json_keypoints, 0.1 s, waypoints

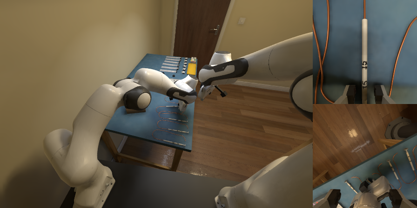R 572 -226 1009, 0 0 -100, -80 61 0, 80. L 648 -74 816, -3 21 -98, 99 11 0, 30. Camera -83 12 1519, 71 11 -69, 15 -99 0
{"right": {"points": [571.8, -226.4, 1128.7, 611.8, -256.2, 1008.7, 532.2, -195.7, 1008.7]}, "left": {"points": [650.9, -98.7, 932.9, 672.6, -71.0, 815.5, 622.9, -76.7, 815.6]}}

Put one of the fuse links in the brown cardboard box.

{"right": {"points": [571.6, -225.7, 1128.7, 611.3, -256.6, 1008.9, 532.5, -195.0, 1008.6]}, "left": {"points": [650.8, -98.3, 932.9, 657.7, -72.6, 815.4, 637.9, -75.1, 815.4]}}
